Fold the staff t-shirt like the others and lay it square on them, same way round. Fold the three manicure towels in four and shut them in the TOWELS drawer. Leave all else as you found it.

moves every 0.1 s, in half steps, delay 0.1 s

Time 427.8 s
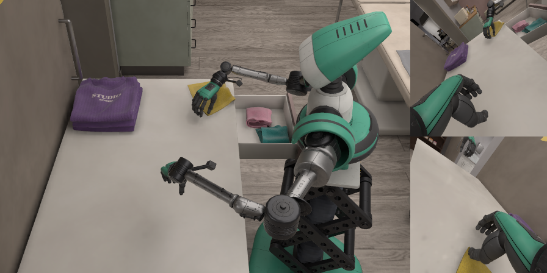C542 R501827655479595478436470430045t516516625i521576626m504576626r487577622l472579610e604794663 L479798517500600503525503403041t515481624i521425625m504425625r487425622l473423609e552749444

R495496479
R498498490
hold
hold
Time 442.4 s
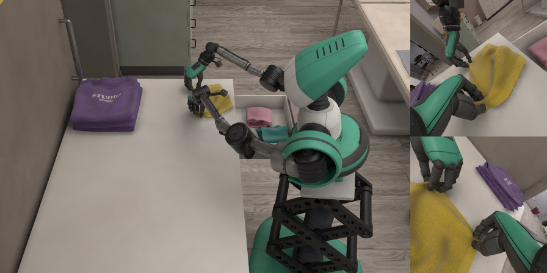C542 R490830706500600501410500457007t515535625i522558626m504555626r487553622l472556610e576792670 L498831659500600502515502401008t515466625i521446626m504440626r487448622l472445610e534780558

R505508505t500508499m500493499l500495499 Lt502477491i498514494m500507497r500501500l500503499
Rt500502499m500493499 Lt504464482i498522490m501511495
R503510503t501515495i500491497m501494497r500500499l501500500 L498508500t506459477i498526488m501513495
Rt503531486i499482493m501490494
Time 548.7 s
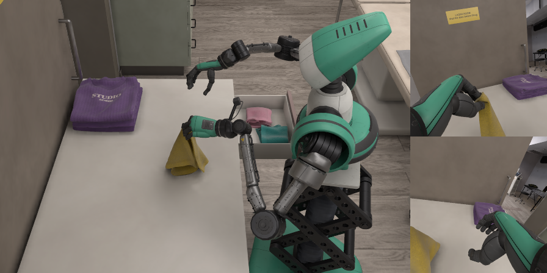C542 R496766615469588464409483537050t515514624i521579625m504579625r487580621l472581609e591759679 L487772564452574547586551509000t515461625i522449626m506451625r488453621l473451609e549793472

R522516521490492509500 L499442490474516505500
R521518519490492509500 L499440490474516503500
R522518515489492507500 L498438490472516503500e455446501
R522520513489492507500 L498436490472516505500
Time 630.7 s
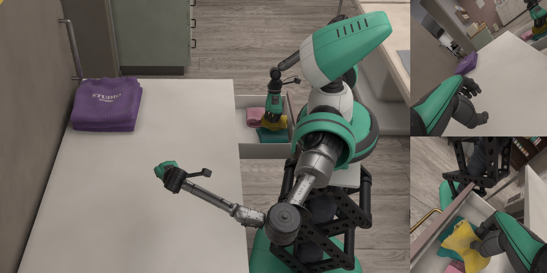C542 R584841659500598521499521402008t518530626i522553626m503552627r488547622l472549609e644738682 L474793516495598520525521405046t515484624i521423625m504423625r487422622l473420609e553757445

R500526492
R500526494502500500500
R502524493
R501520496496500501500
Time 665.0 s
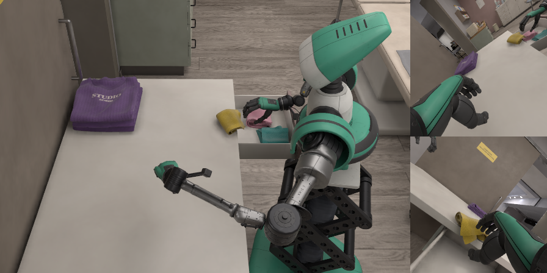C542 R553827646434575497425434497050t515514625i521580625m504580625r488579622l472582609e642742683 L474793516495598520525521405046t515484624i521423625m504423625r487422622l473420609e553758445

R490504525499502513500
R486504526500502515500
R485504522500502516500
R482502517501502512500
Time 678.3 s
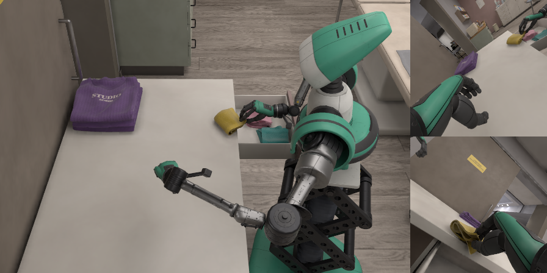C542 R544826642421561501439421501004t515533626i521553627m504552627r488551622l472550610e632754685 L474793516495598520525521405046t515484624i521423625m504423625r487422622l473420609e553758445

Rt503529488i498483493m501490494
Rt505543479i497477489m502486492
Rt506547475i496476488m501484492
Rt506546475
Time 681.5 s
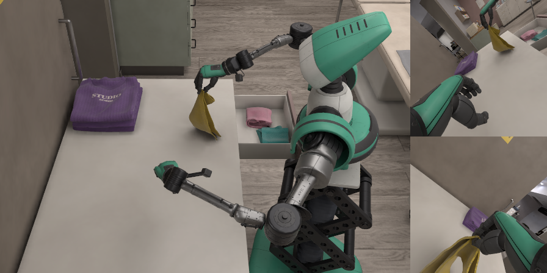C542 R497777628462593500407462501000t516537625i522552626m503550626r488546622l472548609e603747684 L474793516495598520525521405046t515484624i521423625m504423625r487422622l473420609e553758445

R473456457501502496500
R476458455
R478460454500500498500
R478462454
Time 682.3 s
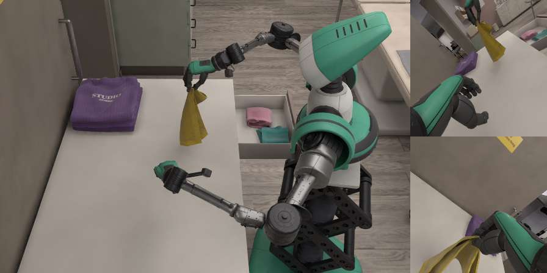C542 R487760608466594500406466501000t516537625i522552626m503550626r488546622l472548609e579741675 L474793516495598520525521405046t515484624i521423625m504423625r487422622l473420609e553758445

R491472442
R492470444
R496478453
R497482466
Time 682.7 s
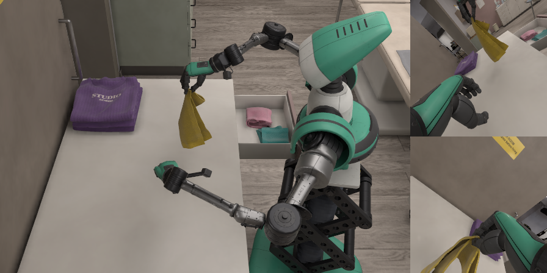C542 R485755596466594500406466501000t516537625i522552626m503550626r488546622l472548609e570737667 L474793516495598520525521405046t515484624i521423625m504423625r487422622l473420609e553757445

R499490482
hold
hold
hold
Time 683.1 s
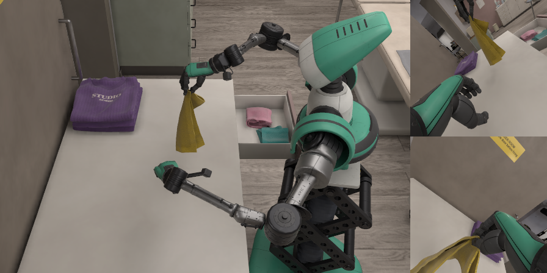C542 R485753593466594500406466501000t516537625i522552626m503550626r488546622l472548609e567736664 L474793516495598520525521405046t515484624i521423625m504423625r487422622l473420609e553757445

hold
hold
hold
hold
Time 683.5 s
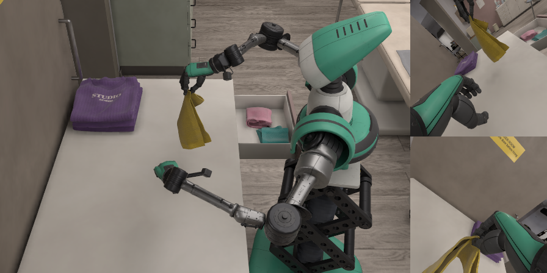C542 R485753593466594500406466501000t516537625i522552626m503550626r488546622l472548609e567736664 L474793516495598520525521405046t515484624i521423625m504423625r487422622l473420609e553757445

hold
hold
hold
hold
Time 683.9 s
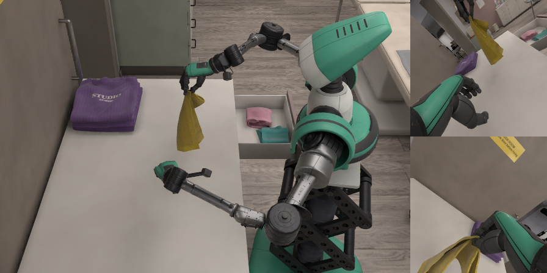C542 R485753593466594500406466501000t516537625i522552626m503550626r488546622l472548609e567736664 L474793516495598520525521405046t515484624i521423625m504423625r487422622l473420609e553757445

hold
hold
hold
hold
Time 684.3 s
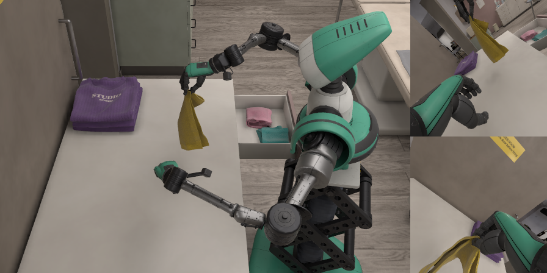C542 R485753593466594500406466501000t516537625i522552626m503550626r488546622l472548609e567736664 L474793516495598520525521405046t515484624i521423625m504423625r487422622l473420609e553757445

hold
hold
hold
hold
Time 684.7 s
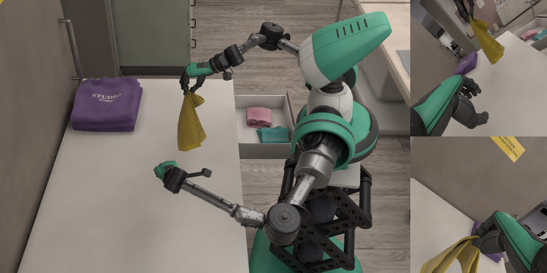C542 R485753593466594500406466501000t516537625i522552626m503550626r488546622l472548609e567736664 L474793516495598520525521405046t515484624i521423625m504423625r487422622l473420609e553757445

hold
hold
hold
hold
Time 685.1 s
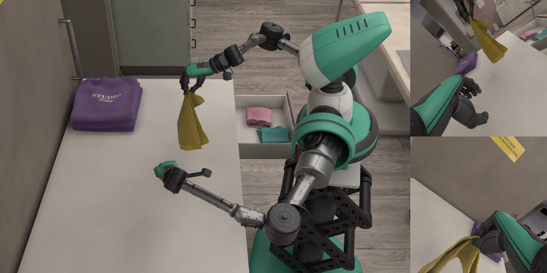C542 R485753593466594500406466501000t516537625i522552626m503550626r488546622l472548609e567736664 L474793516495598520525521405046t515484624i521423625m504423625r487422622l473420609e553757445

hold
hold
hold
hold
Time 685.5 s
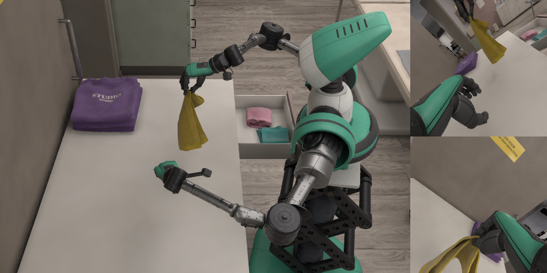C542 R485753593466594500406466501000t516537625i522552626m503550626r488546622l472548609e567736664 L474793516495598520525521405046t515484624i521423625m504423625r487422622l473420609e553757445

hold
hold
hold
hold
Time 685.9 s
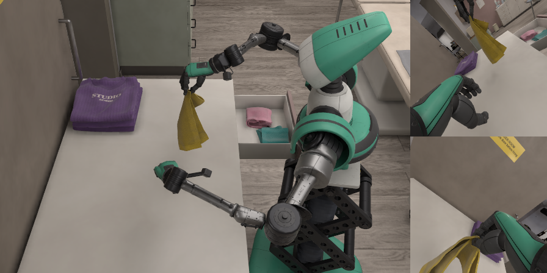C542 R485753593466594500406466501000t516537625i522552626m503550626r488546622l472548609e567736664 L474793516495598520525521405046t515484624i521423625m504423625r487422622l473420609e553757445

hold
hold
hold
hold
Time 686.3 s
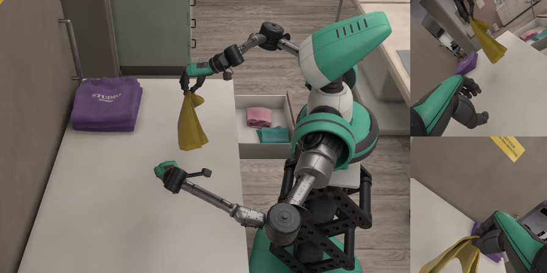C542 R485753593466594500406466501000t516537625i522552626m503550626r488546622l472548609e567736664 L474793516495598520525521405046t515484624i521423625m504423625r487422622l473420609e553757445

hold
hold
hold
hold
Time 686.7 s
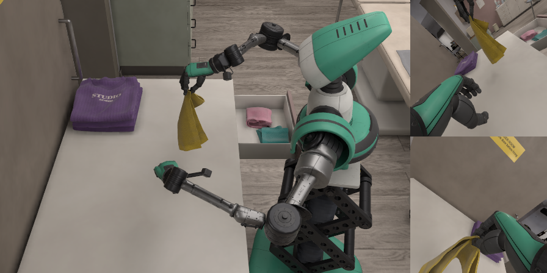C542 R485753593466594500406466501000t516537625i522552626m503550626r488546622l472548609e567736664 L474793516495598520525521405046t515484624i521423625m504423625r487422622l473420609e553757445

hold
hold
hold
hold
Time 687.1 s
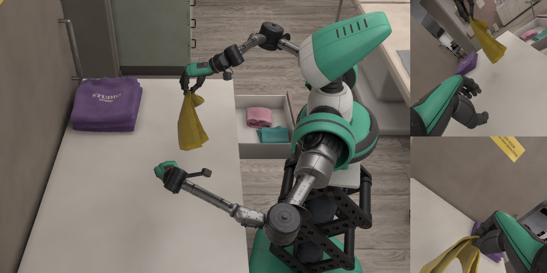C542 R485753593466594500406466501000t516537625i522552626m503550626r488546622l472548609e567736664 L474793516495598520525521405046t515484624i521423625m504423625r487422622l473420609e553757445

hold
hold
hold
hold
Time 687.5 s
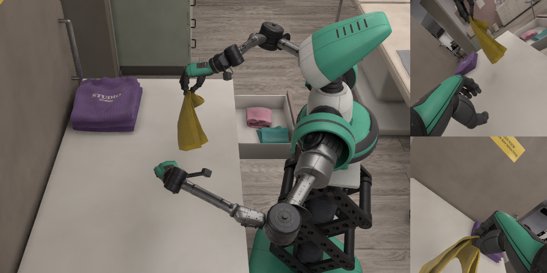C542 R485753593466594500406466501000t516537625i522552626m503550626r488546622l472548609e567736664 L474793516495598520525521405046t515484624i521423625m504423625r487422622l473420609e553757445

hold
hold
hold
hold
hold
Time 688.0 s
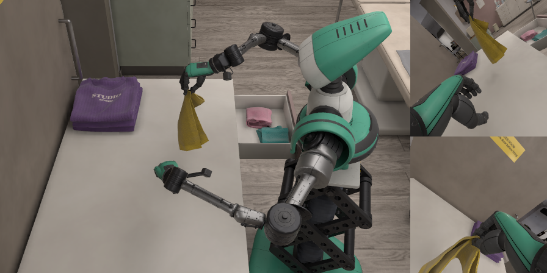C542 R485753593466594500406466501000t516537625i522552626m503550626r488546622l472548609e567736664 L474793516495598520525521405046t515484624i521423625m504423625r487422622l473420609e553757445

hold
hold
hold
hold
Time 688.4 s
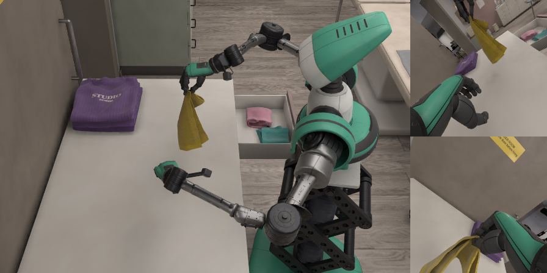C542 R485753593466594500406466501000t516537625i522552626m503550626r488546622l472548609e567736664 L474793516495598520525521405046t515484624i521423625m504423625r487422622l473420609e553757445

hold
R500498498 L500498502504496499500t500506500i500494500m500494500r500494500l500494500
R497496497 L501496506505490497500
R495494495 L501494510509484494500
R493494496 L502494514513480493500
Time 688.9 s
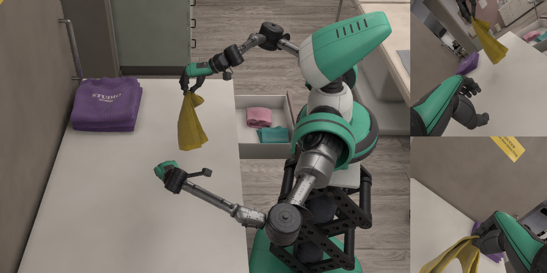C542 R485753593466594500406466501000t516537625i522552626m503550626r488546622l472548609e566736664 L474792516495597522528522407055t515488624i521419625m504418625r487418622l473415609e554757444

R491494496 L502494516513478493500
R491494496 L504494515513478493500
R493494496 L504494515513476493500
R494494493 L504494515513476493500
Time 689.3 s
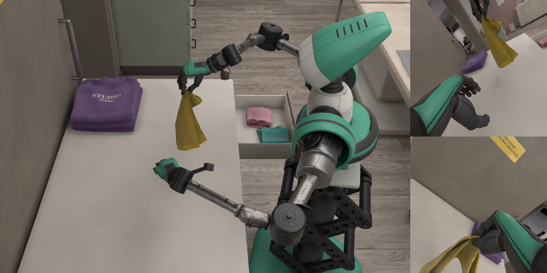C542 R483752592466594500406466501000t516537625i522552626m503550626r488546622l472548609e565736662 L474791520497595530544528415058t515490624i521417625m504417625r487417622l473414609e557755442

R493492496 L504496515513478493500
R493494496 L506496515513478493500
R493494496 L506496515515478492500
R493494496 L506496515515476492500
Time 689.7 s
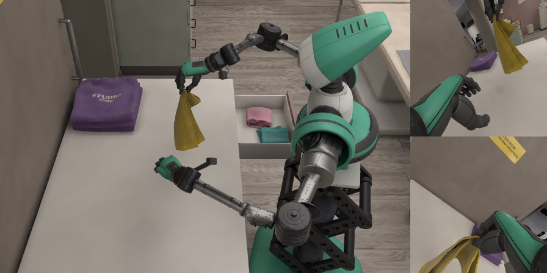C542 R481750591466594500406466501000t516537625i522552626m503550626r488546622l472548609e564735661 L475790523496592538559532426058t515490624i521417625m504417625r487417622l473414609e560751440

R493494496 L506496517513476495500
R495494495 L508496516513478495500
R495494497 L508498516513478493500
R493496498 L508498516512476491500
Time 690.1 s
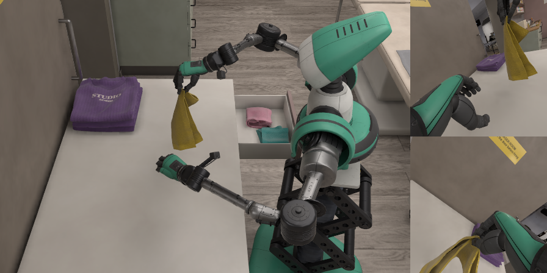C542 R480749590466594500406466501000t516537625i522552626m503550626r488546622l472548609e563734659 L476789527494588546573536441058t515490624i521417625m504417625r487417622l473414609e562747439

R493496496 L508498516513476493500
R495496495 L509500518513478493500
R495496497 L509502518515480492500
R495496497 L511500518516480492500
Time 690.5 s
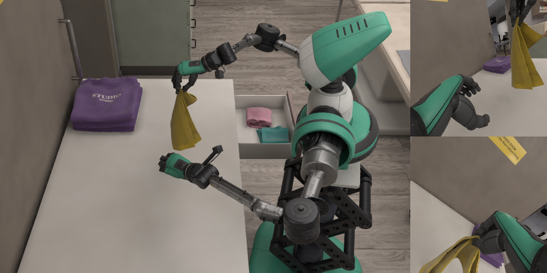C542 R478748589466594500406466501000t516537625i522552626m503550626r488546622l472548609e562734658 L478789531490584553584536458058t515490624i521417625m504417625r487417622l473414609e564745438

R495496497 L511500518519480493500
R495496497 L511500518519480493500
R495496497 L513502517519482493500
R497496497 L513502517519482493500
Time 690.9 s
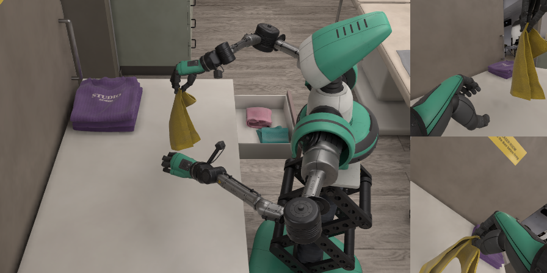C542 R477748589466594500406466501000t516537625i522552626m503550626r488546622l472548609e561734657 L480789535486578561590535476058t515490624i521417625m504417625r487417622l473414609e564744438

R497496497 L513502517519480493500
R495496497 L513502519519480493500
R495496497 L515502519521482493500
R495496497 L515502519521482493500
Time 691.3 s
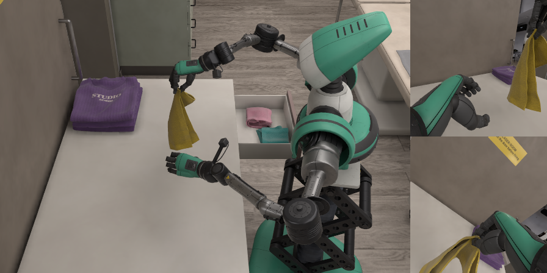C542 R476747588466594500406466501000t516537625i522552626m503550626r488546622l472548609e560733656 L483789539481570569594533493058t515490624i521417625m504417625r487417622l473414609e564745438

L515502519519480493500
R498496499 L517502518519480493500
R495496497 L518504520519482493500
R495496497 L518504520519482493500
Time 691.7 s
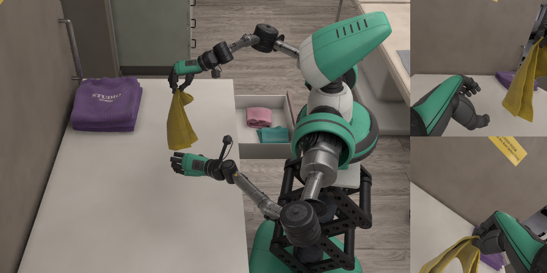C542 R475747587466594500406466501000t516537625i522552626m503550626r488546622l472548609e560733655 L486789543474560575596527511058t515490624i521417625m504417625r487417622l473414609e563749438

R497496497 L518504520519482493500
R498496499 L520504520519482493500
R498496499 L520504520519480493500
R498498499 L520504520519480493500
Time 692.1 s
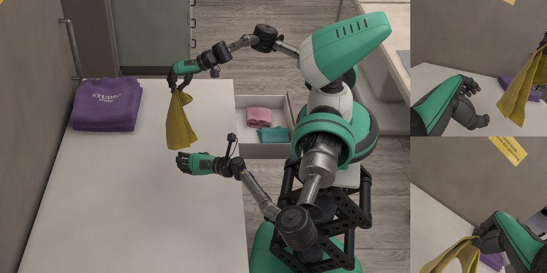C542 R474746587466594500406466501000t516537625i522552626m503550626r488546622l472548609e559733654 L489790548466551579594520527058t515490624i521417625m504417625r487417622l473414609e562756440

R498498499e499488496 L520504522519482493500
R498498499e499490496 L522506521519482493500
R498496499 L522506521519482493500
R498496499 L522504521517482494500
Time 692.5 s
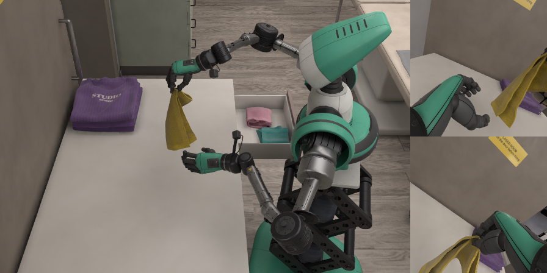C542 R473746586466594500406466501000t516537625i522552626m503550626r488546622l472548609e559732654 L493790552457541580590510543058t515490624i521417625m504417625r487417622l473414609e561767444

L517506518513486495500e494548526
L512504514512490497500e497534521
L506502509506494499500e499518511
L503500503
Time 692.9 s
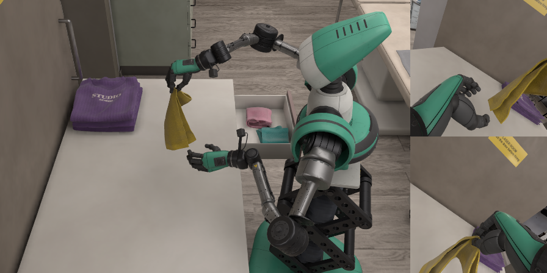C542 R473745586466594500406466501000t516537625i522552626m503550626r488546622l472548609e559732653 L496791556450535579585501553058t515490624i521417625m504417625r487417622l473414609e560777449

hold
hold
hold
hold
hold
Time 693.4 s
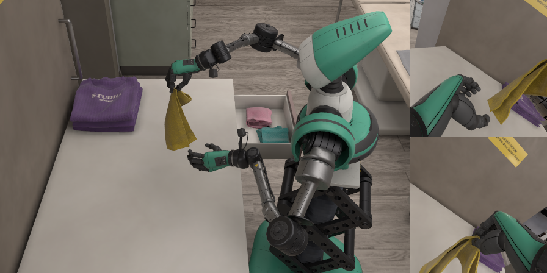C542 R473745586466594500406466501000t516537625i522552626m503550626r488546622l472548609e559732653 L497791556449534579584501554058t515490624i521417625m504417625r487417622l473414609e560778450

hold
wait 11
L502500508500496500500i500499500m500499500r500499500l500499500
L504502515500492500500t500506500i500493500m500493500r500493500l500496500
L503504526500486500500t500510500i500490500m500490500r500490500l500493499
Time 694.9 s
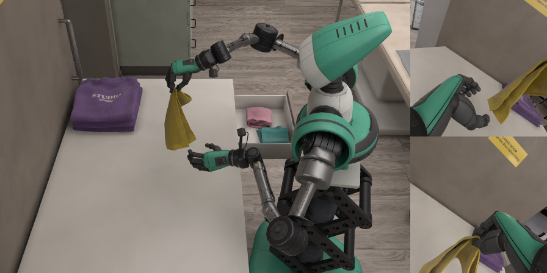C542 R473745586466594500406466501000t516537625i522552626m503550626r488546622l472548609e559732653 L497791557448534579584501555058t515490624i521417625m504417625r487416622l473414609e560779450

L502504532500482500500
L501504535500478500500l500495498
L499506535500478500500
L496508532502480500500
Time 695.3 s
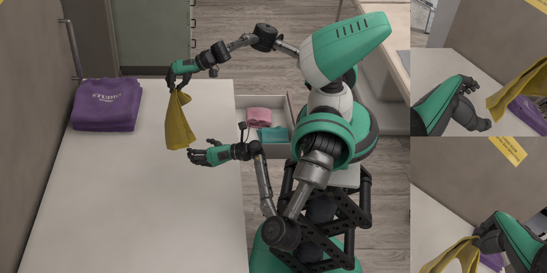C542 R473745586466594500406466501000t516537625i522552626m503550626r488546622l472548609e559732653 L497792562439534571576500565077t515499624i521407625m504407625r487407622l473407608e558792463

L493508531502480500500
L490506527500482500500e487528561
L488506524500486500500e486518549
L485508522
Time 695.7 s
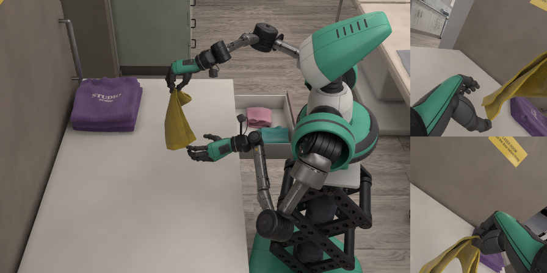C542 R473745586466594500406466501000t516537625i522552626m503550626r488546622l472548609e559732653 L495793569429534562566500575078t515500624i521407625m504407625r487407622l473407608e556801478

L483510521
L480510520
L476510519
L474510519
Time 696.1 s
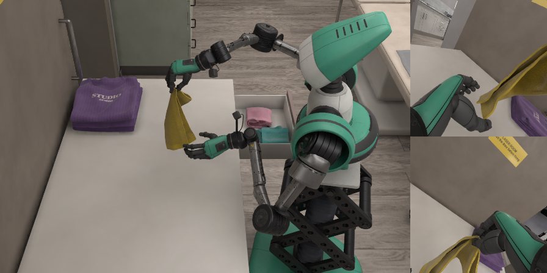C542 R473745586466594500406466501000t516537625i522552626m503550626r488546622l472548609e559732653 L491796573427534560564500577078t515500624i521407625m504407625r487407622l473407608e554803484

L473512517
L479510514
L484506508
L493502504
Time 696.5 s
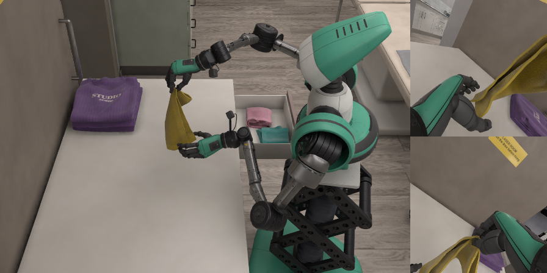C542 R473745586466594500406466501000t516537625i522552626m503550626r488546622l472548609e559732653 L485798577427534560564500577078t515500624i521407625m504407625r487407622l473407608e553803488

hold
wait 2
L500500500
hold
Lt500496500i500502500m500502500r500501500l499503501
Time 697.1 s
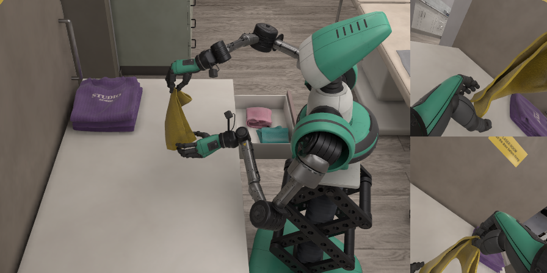C542 R473745586466594500406466501000t516537625i522552626m503550626r488546622l472548609e559732653 L484798577428534560564500577078t515500624i521407625m504407625r487407622l473407608e553803488

Lt500493500i500506500m500505500r500505500l500506501
Lt500493500m500505500l500505501
Lt500493500i500506500m500505500r500505500l499501499
Lt500494500i500506500m500505500r500505500l499498499
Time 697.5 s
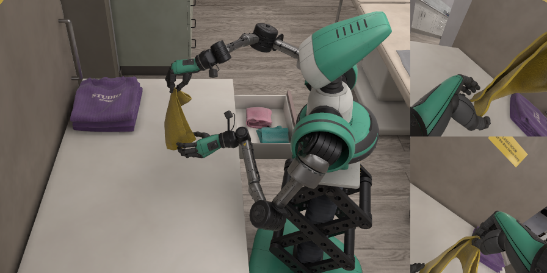C542 R473745586466594500406466501000t516537625i522552626m503550626r488546622l472548609e559732653 L484798577428534560564500577066t515493624i521413625m504411625r487411622l474417611e553803488

Lt500494500i500505500m500505500r500505500l499497498
Lt500495500i500505500m500505500r500505500l499497498
Lt500495500i500505500m500505500r500505500l499497498
Li500505500m500505500r500505500l499492498
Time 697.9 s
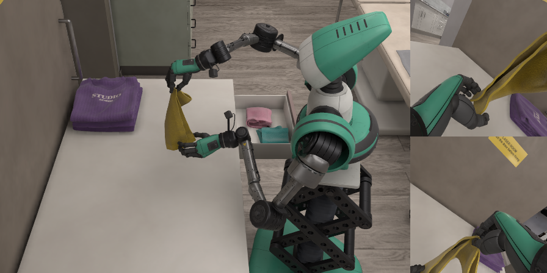C542 R473745586466594500406466501000t516537625i522552626m503550626r488546622l472548609e559732653 L484798578428534560564500577053t515486624i521419625m504418625r487417622l473417611e553803488

Lt500496500i500505500m500505500r500505500
Lt500497500i500505500m500505500r500505500
Lt500496500i500505500m500505500r500505500
Li500505500m500505500r500505500
